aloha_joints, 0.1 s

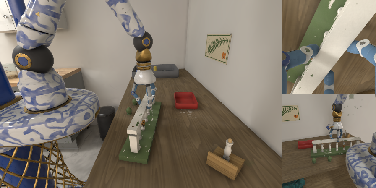R joints -5 26 10 122 -9 32 33, 429 93 121, 0 0 -100, 98 -19 0, 50, tips 0 -25 147, 32 18 147, -32 19 147. Torso joints 581. Base. Camera 448 -472 391, -6 92 -38, 100 4 -6
[-0.089, 0.459, 0.183, 2.136, -0.152, 0.561, 0.575, 0.35, 0.000, -0.025, 0.147, 0.032, 0.018, 0.147, -0.032, 0.019, 0.147, 0.581, 0.000, 0.000, 0.000]

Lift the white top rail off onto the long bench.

[-0.082, 0.430, 0.191, 2.130, -0.141, 0.597, 0.565, 0.25, 0.000, -0.019, 0.144, 0.029, 0.014, 0.146, -0.030, 0.015, 0.146, 0.581, 0.000, 0.000, 0.000]
